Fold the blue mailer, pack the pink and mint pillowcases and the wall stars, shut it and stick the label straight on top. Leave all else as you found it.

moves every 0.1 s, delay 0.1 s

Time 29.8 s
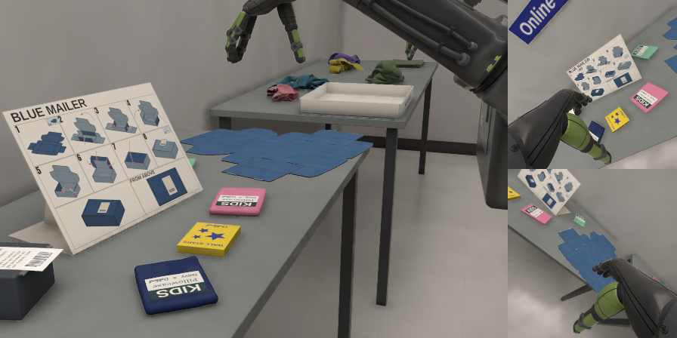C518 R621543623501600500406501533096t515488623i521606624m504606625r487607622l472604602e677521557 L507529504501600500595499468096t515512623i521394624m504394625r487393622l472396602e518490419

B503452497
B504450496
B504448496
B504446496
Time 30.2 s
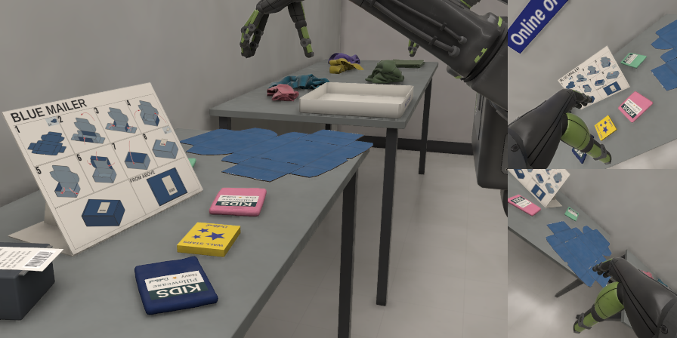C518 R628543644501600500406501534096t515488623i521606624m504606625r487607622l472604602e684521578 L513528526501600500594499467096t515512623i521394624m504394625r487393622l472396602e523490441

B504444497
B504443496
B504441496
B504441496
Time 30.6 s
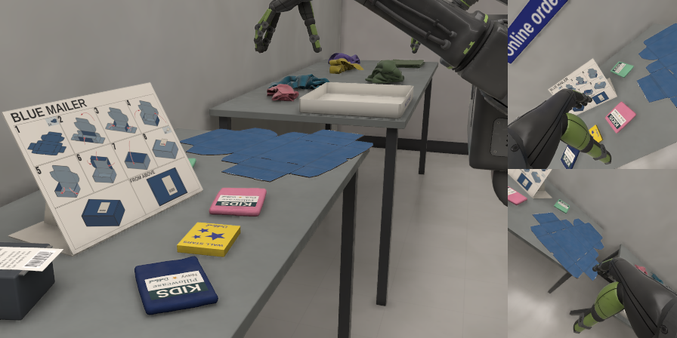C518 R637543668501600500406501535096t515488623i521606624m504606625r487607622l472604602e692521601 L521529552501600500594499465096t515512623i521394624m504394625r487393622l472396602e530490466

B504440496
B504440496
B505440496
B505440496
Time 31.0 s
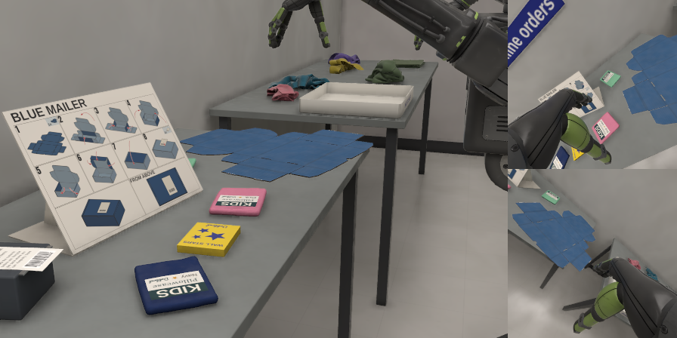C518 R646543693501600500407501536096t515488623i521606624m504606625r487607622l472604602e700521625 L529528578501600500593499464096t515512623i521394624m504394625r487393622l472396602e537490493

B504441496
B504441496
B504441496
B504443496
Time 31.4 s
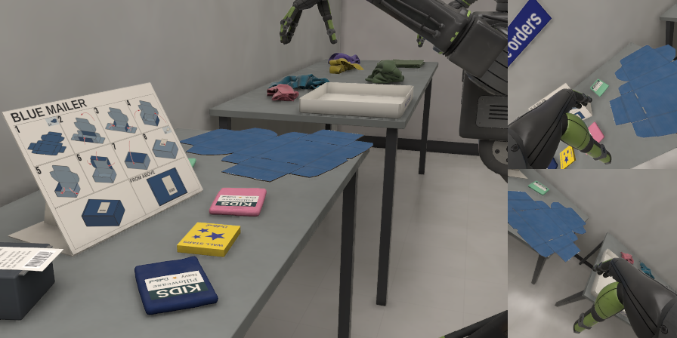C518 R656543718501600500407501537096t515488623i521606624m504606625r487607622l472604602e709521649 L537528604501600500593499463096t515512623i521394624m504394625r487393622l472396602e544490519

B504445496
B504447496
B504448497
B504450497
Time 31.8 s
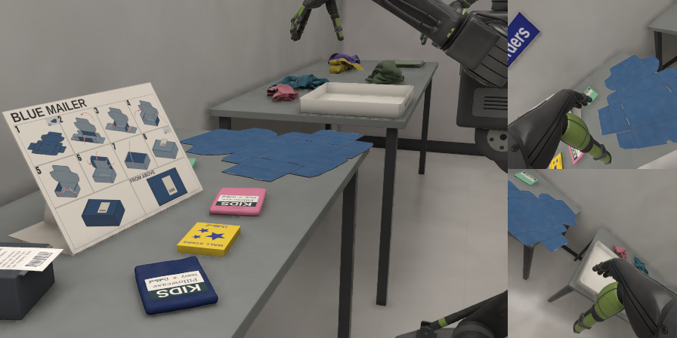C518 R665543740501600500408501538096t515488623i521606624m504606625r487607622l472604602e718521671 L545528628501600500593499462096t515512623i521394624m504394625r487393622l472396602e551490542

B503453497
B503455497
B503458497
B503461497
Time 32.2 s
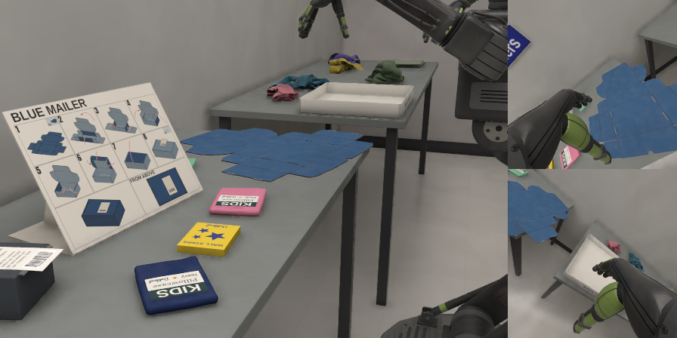C518 R673543759501600500408501539096t515488623i521606624m504606625r487607622l472604602e725521689 L552528648501600500592499461096t515512623i521394624m504394625r487393622l472396602e557490562

B503464497
B502467498
B502470498
B502474498
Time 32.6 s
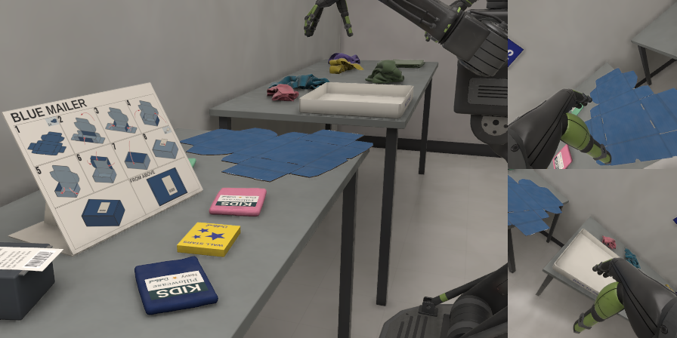C518 R679543773501600500408501540096t515488623i521606624m504606625r487607622l472604602e730521703 L557529662501600500592499461096t515512623i521394624m504394625r487393622l472396602e562490576

B502478498
B501481499
B501485499
B501489499
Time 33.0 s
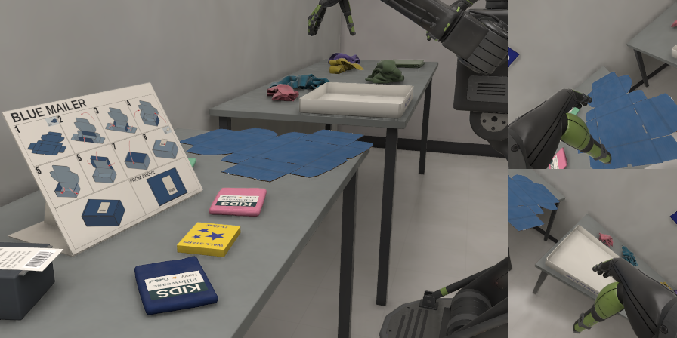C518 R682543781501600500408501540096t515488623i521606624m504606625r487607622l472604602e734521710 L560529671501600500592499460096t515512623i521394624m504394625r487393622l472396602e564490585

B501493500
hold
hold
hold
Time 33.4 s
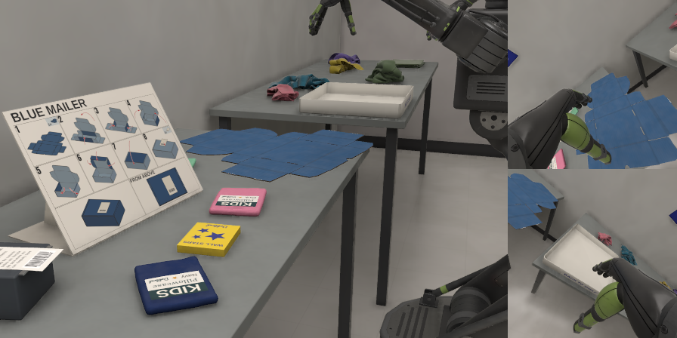C518 R683543782501600500408501540096t515488623i521606624m504606625r487607622l472604602e734521712 L560529673501600500592499460096t515512623i521394624m504394625r487393622l472396602e565490586

hold
hold
hold
L500500500501500499500
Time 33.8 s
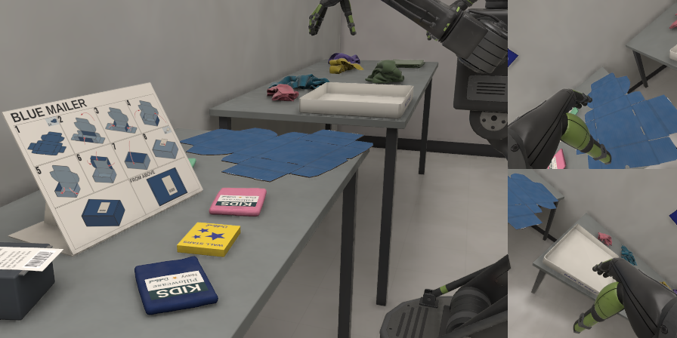C518 R683543782501600500408501540096t515488623i521606624m504606625r487607622l472604602e734521712 L560528673501600500592499460096t515512623i521394624m504394625r487393622l472396602e565490587

L503502501502500497500
L507505504504500493500
L512507508507500489500e497505502
L516509512509499484500e496507500
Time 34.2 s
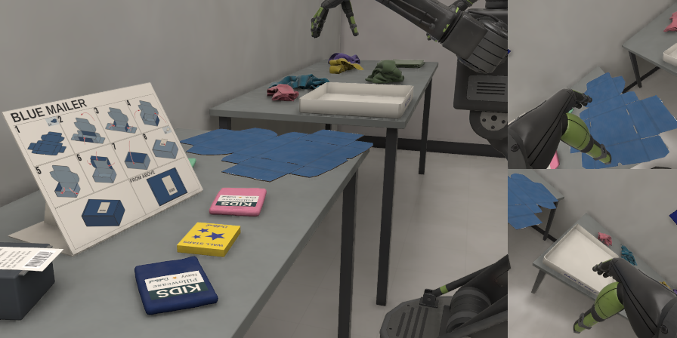C518 R683543782501600500408501540096t515488623i521606624m504606625r487607622l472604602e734521712 L564531675511599506591493460096t515512623i521394624m504394625r487393622l472396602e563492587

L521510515511498479500e495510501
L526508517513497475500e493514501
L530504519515495470500e491516500
L533499521516493465500e490519500
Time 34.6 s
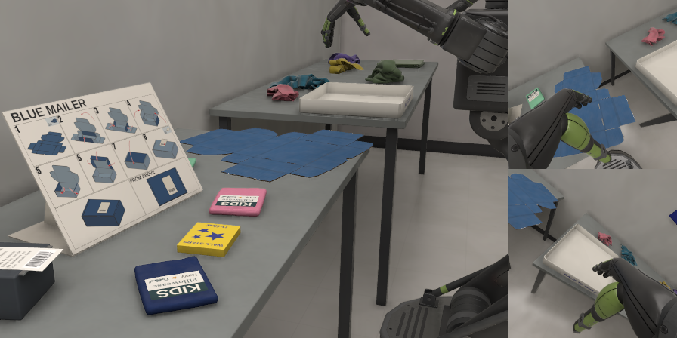C518 R683543782501600500408501540096t515488623i521606624m504606625r487607622l472604602e734521712 L577534684545586525586467461096t515512623i521394624m504394625r487393622l472396602e560498586

L533492522516490460500e490522500
L531483522516488455500e490524499
L525474521515486450500e490526498
L516466519513484445500e490529497
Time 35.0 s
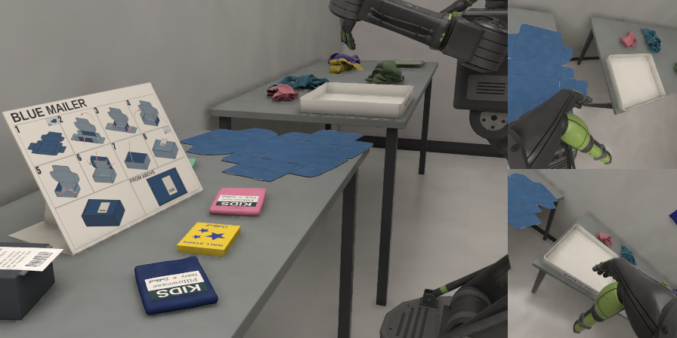C518 R683543782501600500408501540096t515488623i521606624m504606625r487607622l472604602e734521712 L591525695579534551556427462096t515512623i521394624m504394625r487393622l472396602e556508585

L503459518511482441500e491531496
L487455515510480437500e492531496
L469457512507480433500e493533495
L452462507505480430500e494534495
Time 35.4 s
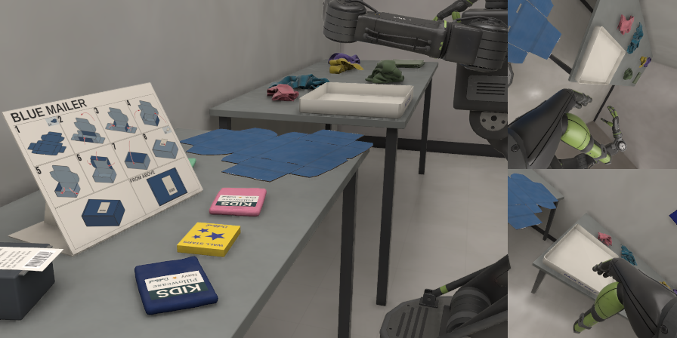C518 R683543782501600500408501540096t515488623i521606624m504606625r487607622l472604602e734521712 L586504703555457572486411457096t515512623i521394624m504394625r487393622l472396602e552521583

L438471503504481429500e496534495
L429482498504481428500e497531493
L425493494504482430500
L428502490504484433500
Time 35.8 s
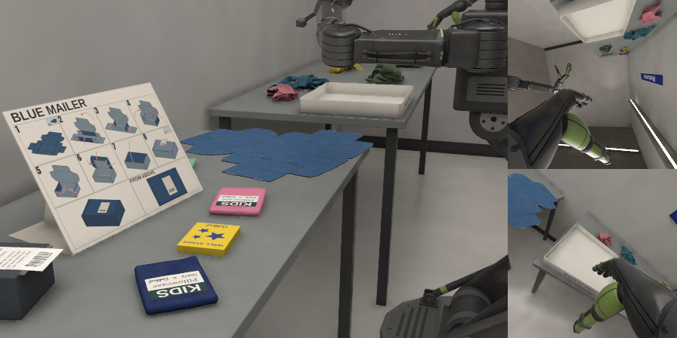C518 R683542782501600500408501540096t515488623i521606624m504606625r487607622l472604602e734521712 L553495703471439573428464441096t515512623i521394624m504394625r487393622l472396602e551534580

L437511488503486437500
L449514486502487442500e501511500
L461516485501487448500
L471519484498488453500
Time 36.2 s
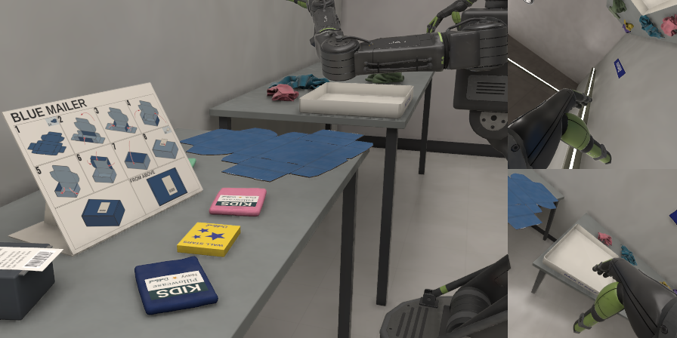C518 R683543782501600500408501540096t515488623i521606624m504606625r487607622l472604602e734521712 L528503698422488561439528426096t515512623i521394624m504394625r487393622l472396602e551539579

L477522482496488456500e500499501
L479525478494488460500
L477534473492487462500e500503497
L470541464491485463500e499504493
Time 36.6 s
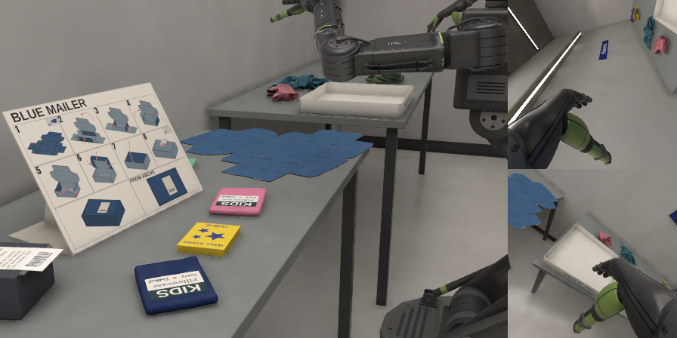C518 R683543782501600500408501540096t515488623i521606624m504606625r487607622l472604602e734521712 L518517688422544544479548415096t515512623i521394624m504394625r487393622l472396602e551539577

L465551457491483463500e499509489
L462558448491481463500e500514484
L462564441491479464500e501517482
L464568435491477465500e501516481
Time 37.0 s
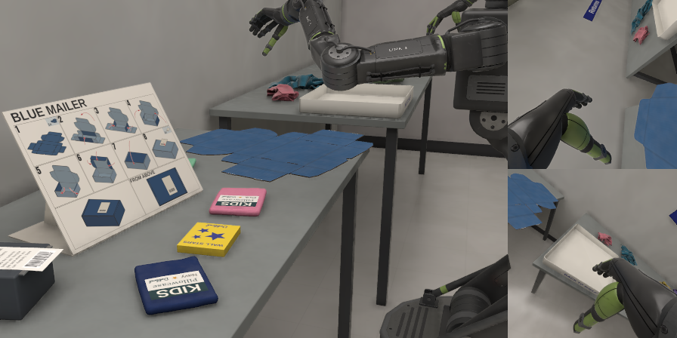C518 R683543782501600500408501540096t515488623i521606624m504606625r487607622l472604602e734521712 L503545666451585517527534410096t515512623i521394624m504394625r487393622l472396602e550545570

L471567433491478468500e502517480
L479563434492479471500e503517480
L486555441493481475500e505516481
L492544449494484480500e504512485
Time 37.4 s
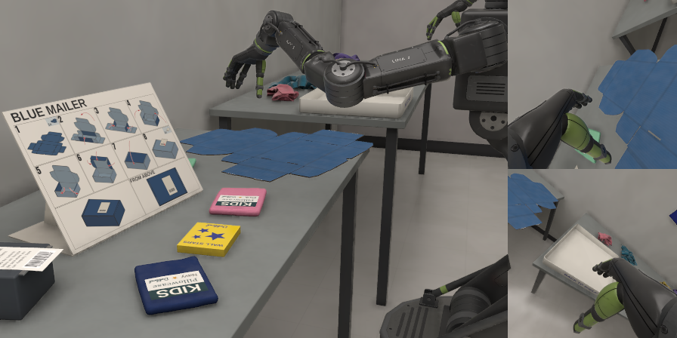C518 R683543782501600500408501540096t515488623i521606624m504606625r487607622l472604602e734521712 L494573638491600496563502422096t515512623i521394624m504394625r487393622l472396602e552552561

L497534459495487484500e504510488
L499523471497491489500
L500512484498495494500
L500503494
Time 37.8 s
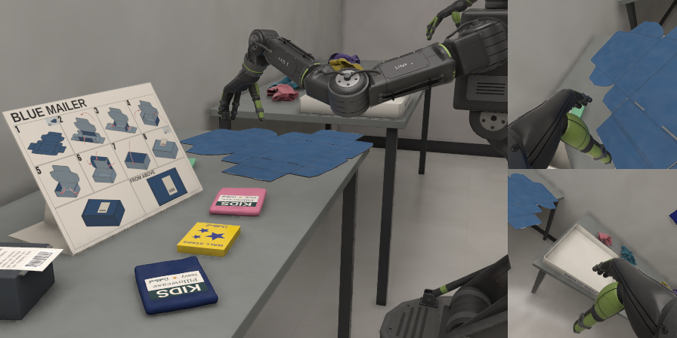C518 R683543782501600500408501540096t515488623i521606624m504606625r487607622l472604602e734521712 L494584624510599491572486432096t515512623i521394624m504394625r487393622l472396602e553556557

L500500498
hold
L500499499
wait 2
L500498499
L500498498
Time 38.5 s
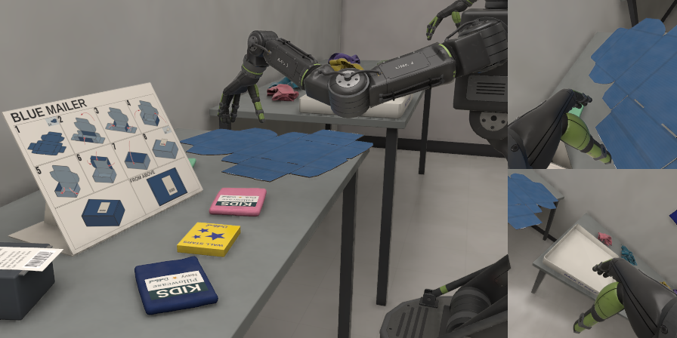C518 R683543782501600500408501540096t515488623i521606624m504606625r487607622l472604602e734521712 L494584624510599490572486432096t515512623i521394624m504394625r487393622l472396602e553556557

hold
hold
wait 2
R496500499500500499500
R489502500499500498500
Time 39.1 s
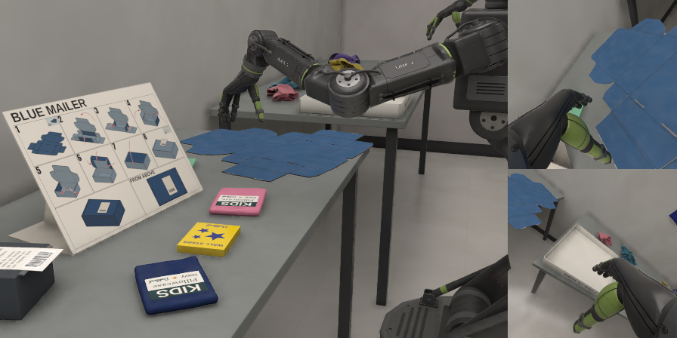C518 R682543782501600500408501540096t515488623i521606624m504606625r487607622l472604602e734521713 L494584624510599490572486432096t515512623i521394624m504394625r487393622l472396602e553555556

R481505500497499497500e490502512
R474509501497499496500e485504518
R467511501496499495500e482504519
R460514499496499494500e478505522
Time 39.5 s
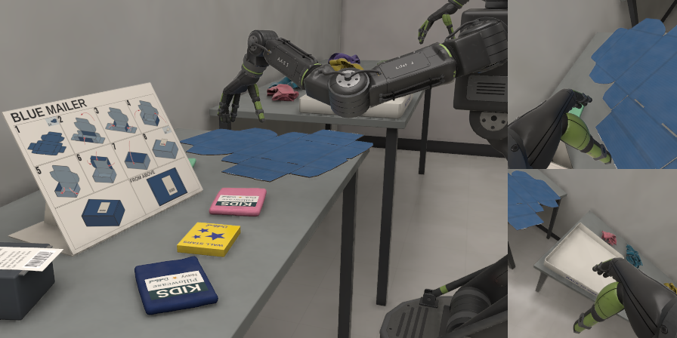C518 R672547783507600495408509539096t515488623i521606624m504606625r487607622l472604602e728522719 L494584624510599490572486432096t515512623i521394624m504394625r487393622l472396602e553556556

R454515497496499493500e473507525
R448518495496499492500e467508527
R443520492497499492500e463509527
R439522488497499492500e458512526
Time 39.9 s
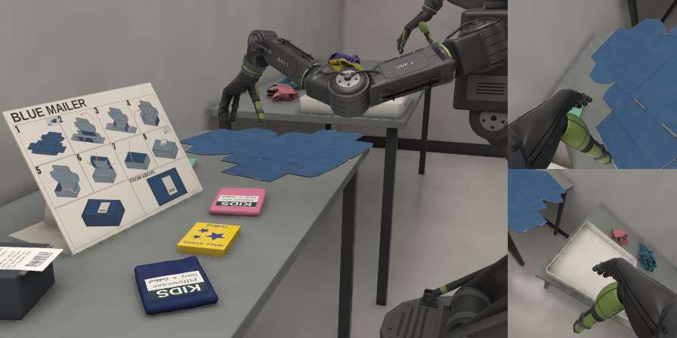C518 R650555782519598489409522536096t515488623i521606624m504606625r487607622l472604602e714526731 L494584624510599490572486432096t515512623i521394624m504394625r487393622l472396602e553556556

R437522484498500492500
R436524479499500493500 L501499499
R434523473501500494500
R434523468501501495500
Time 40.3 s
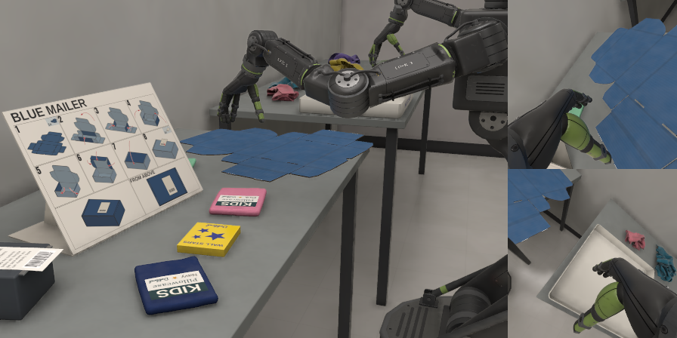C518 R622566773530595487412532536096t515488623i521606624m504606625r487607622l472604602e694532740 L494584624510599490572486432096t515512623i521394624m504394625r487393622l472396602e553556556

R435522464501501496500
R438522460502501498500
R441520457502501499500e450521500
R446517455502502501500e451524496
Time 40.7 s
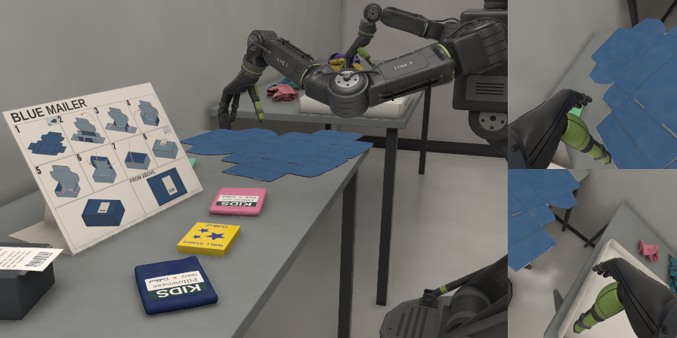C518 R594576757534593488415536538096t515488623i521606624m504606625r487607622l472604602e671540743 L494584624510599490572486432096t515512623i521394624m504394625r487393622l472396602e553556556

R451515453501502502500e454524492
R456512453501502503500e458519490
R461509456501502503500e462517488
R467508458501502503500e466516487
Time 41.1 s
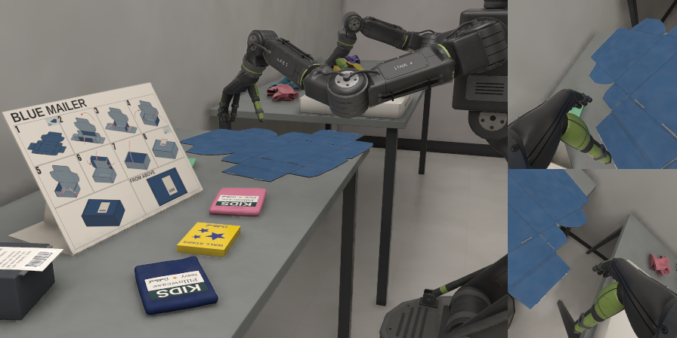C518 R573582738530595489415532541096t515488623i521606624m504606625r487607622l472604602e653549739 L494584624510599490572486432096t515512623i521394624m504394625r487393622l472396602e553555556

R472506462500502503500e471514487
R478504468499502503500e477510489
R484502474499501503500e483510490
R489500481500501502500
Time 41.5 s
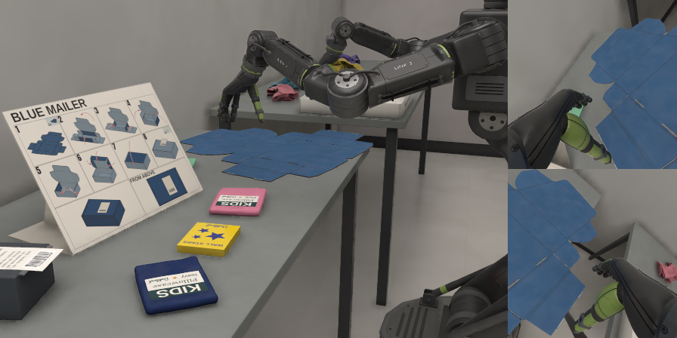C518 R563585724526596488415529543096t515488623i521606624m504606625r487607622l472604602e643554734 L494584624510599490572486432096t515512623i521394624m504394625r487393622l472396602e553556556

R494500489500501502500
R498499495
hold
hold
